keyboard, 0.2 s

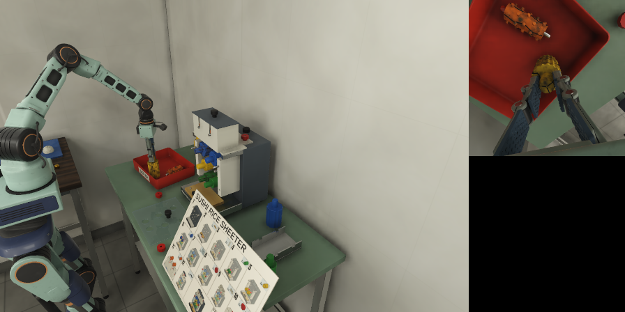R -407 722 1328, 0 100 1, 4 1 -100, 23. Base. Camera 841, 0 48 88, 100 0 0

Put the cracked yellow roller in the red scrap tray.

> k1 z21
